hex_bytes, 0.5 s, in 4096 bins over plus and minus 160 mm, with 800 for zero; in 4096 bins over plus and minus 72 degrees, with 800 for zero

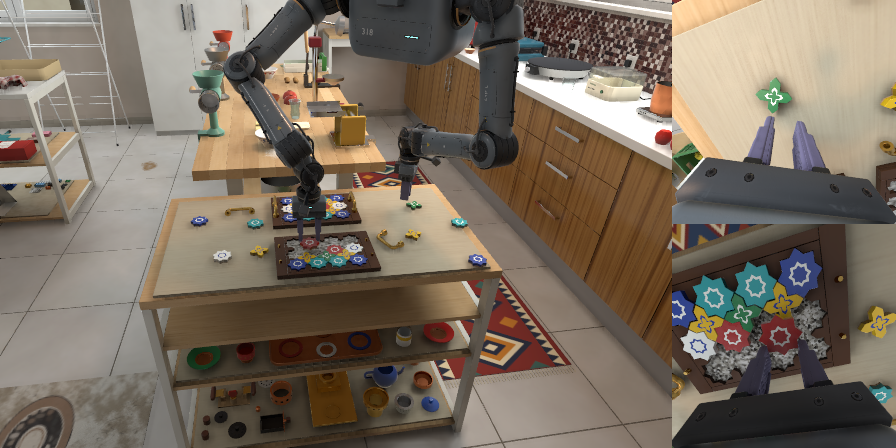R -66 719 1130, 0 100 0, -100 0 -9, 39. L 255 719 1406, -1 100 0, -32 0 -95, 28. Base. Camera 785, 1 51 86, 100 -2 0

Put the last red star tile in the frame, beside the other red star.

8347638737FF7FE7ABA3184C7548878048067BFB36800800800
